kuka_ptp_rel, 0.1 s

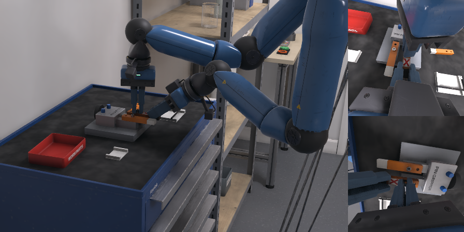R joints -27 35 72 -1 -108 98, 576 31 70, 0 -1 -100, 95 32 0, 9. L joints -34 -4 112 -29 -64 36, 524 32 64, 79 -1 -62, -1 -100 0, 17. Torso joints 802. Base. Camera 19 1482 639, 28 -89 -35, -95 -31 4

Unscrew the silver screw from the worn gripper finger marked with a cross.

R: PTP_REL {A1 0.00, A2 -0.07, A3 0.32, A4 0.01, A5 -0.13, A6 -11.80}
R: GRIP(0.0)
L: GRIP(0.3)
